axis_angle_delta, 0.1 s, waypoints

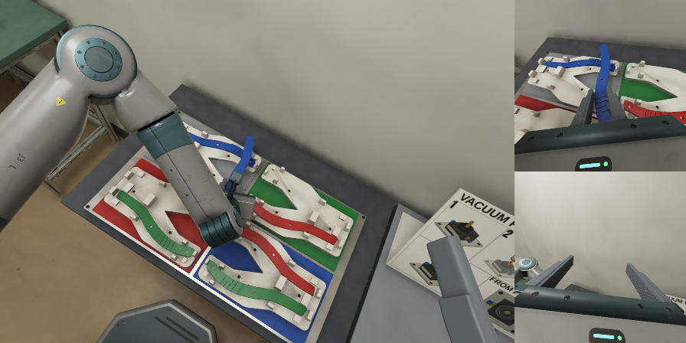R 457 -306 569, 87 50 -7, 47 -85 -24, 128. L 602 41 62, 64 26 -72, 38 -93 -1, 30. Base. Camera 290 -113 803, 46 14 -88, 49 -86 13

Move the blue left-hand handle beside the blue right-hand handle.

right position: 0.0 0.0 0.0; rotation: -0.72 -0.65 0.24 0.1
left position: -0.5 2.9 -0.4; rotation: 0.00 -0.02 1.00 24.0; gripper: 2.0
base: 0.0 0.0 0.0
